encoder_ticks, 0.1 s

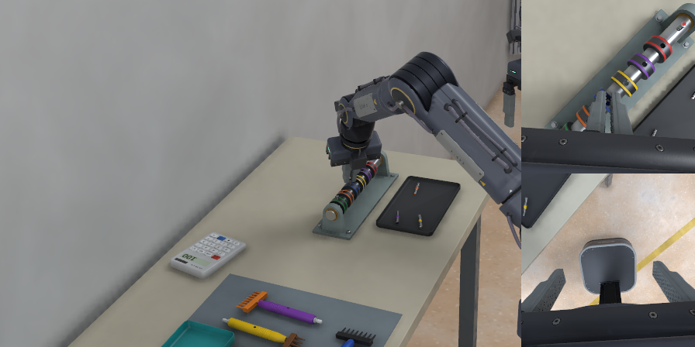R joints -31 30 2 85 -18 77 38, 444 -33 250, 0 0 -100, 0 -100 0, 110. L joints 10 46 3 72 -21 37 -9, 666 286 93, 40 -7 -91, -18 -98 -1, 6. Torso joints 540. Camera -886 1056 1032, 83 -30 -47, -38 -92 -9
1697,2385,2066,3020,1841,2921,2484,110,2156,2572,2077,2868,1805,2473,1946,6,540

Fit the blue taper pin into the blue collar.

1697,2385,2066,3019,1841,2921,2484,110,2158,2578,2075,2869,1804,2465,1946,0,540
